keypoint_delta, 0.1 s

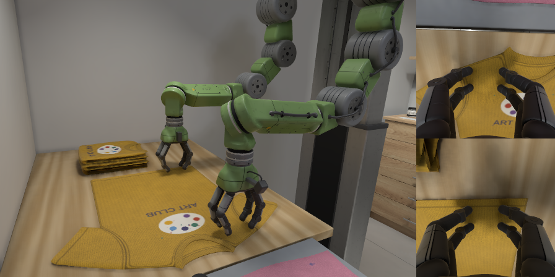R -111 351 928, 0 100 0, 89 0 46, 46, tips 18 -31 146, 18 31 147, -18 31 147, -18 -31 147. L 74 352 566, 0 100 -1, -89 0 -46, 46, tips 18 31 147, 18 -31 147, -18 -31 147, -18 31 147. Base. Camera 379, 1 26 97, 100 -3 0

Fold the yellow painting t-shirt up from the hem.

R500503500496500498504500502t500500500i500500500m500500500r500500500 L500503501496500497504500501t500501500i500500500m500500500r500500500 B500500500
